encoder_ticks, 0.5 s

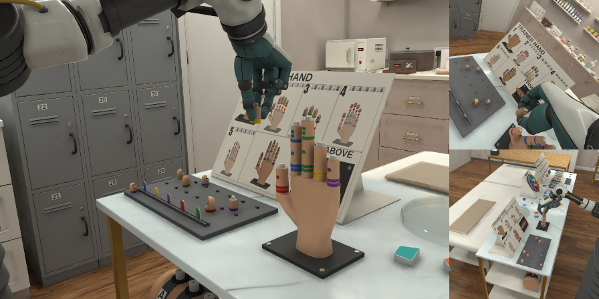R joints 20 43 90 58 -76 -21, 509 -434 221, -1 3 -100, 93 37 0, 10, tips 15 34 124, 23 60 125, 6 58 125, -10 43 56, -22 42 51. Torso joints 453. Base. Camera 44 -962 331, 58 78 -24, 79 -61 -5
2279,2538,3070,2704,1183,1813,10,15,34,124,23,60,125,6,58,125,-10,43,56,-22,42,51,453,0,0,2048

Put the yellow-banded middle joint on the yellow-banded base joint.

2319,2612,2988,2618,1230,2036,0,15,44,121,22,54,124,6,53,123,-11,43,55,-22,42,51,453,0,0,2048
